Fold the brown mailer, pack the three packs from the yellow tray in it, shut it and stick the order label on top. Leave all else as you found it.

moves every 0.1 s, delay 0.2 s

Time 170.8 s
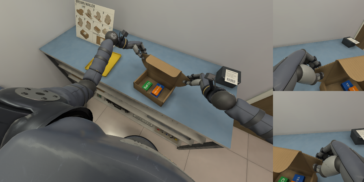C560 R571616342446569547563496578003t515536624i521555626m504554625r488558621l473558609e630575236 L514616388557570457437504422002t515462625i521444626m504446626r487444622l473443610e441606320 E526560

R496500498501507501500t501508497i499495498m501498498r500491500l500494500 L497500494499491498500t502486494i499505497m501505497r500505500
R494501496502511501500t502514494i499493496m501496497 L495500492499486497500t502481492i499507496m501505497r501503499
R491500496503514502500t502518493i499491496m500495498r500498499 L494501490498483497500r501504498
R490500496503516503500r501497498 L495501488498481497500t502482493i500508497m500506497r501505498
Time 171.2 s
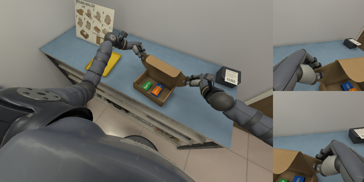C560 R570616341448569551567496574000t515537624i521552626m504552625r488552622l473551610e629577236 L513616387561569460442504418000t515461625i521447625m504448626r487449623l473449610e439609317 E526560

R489501497503517503500t502516494r501496498e485521512 L497501487498481497500t502483494r501504498
R489501499503517503500r501496498 L499501486498481496500r501505498
R487501500503516503500 L501501486498481496500
R486501502503516502500 L503501486498481496500
